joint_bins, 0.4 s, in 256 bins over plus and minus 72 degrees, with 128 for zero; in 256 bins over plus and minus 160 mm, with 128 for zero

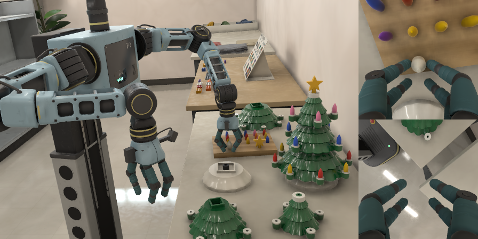R joints 112 95 -120 129 -96 86 -116, 343 -366 970, 0 0 -100, 87 -50 0, 36, tips 19 -26 131, 19 26 131, -19 26 131, -19 -26 131. L joints 86 57 -124 109 -107 56 65, 392 261 804, 0 0 -100, 99 11 0, 23, tips 19 21 131, 19 -19 131, -19 -18 131, -19 19 131. Torso joints 744. Base. Camera 687 -1044 1406, -33 88 -33, 94 32 -9

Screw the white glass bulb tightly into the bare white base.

128 128 128 128 128 128 128 83 128 128 128 128 128 128 128 128 128 128 128 128 128 128 128 128 128 128 128 8 128 125 127 128 133 127 128 133 126 128 123 127 128 128 128 128
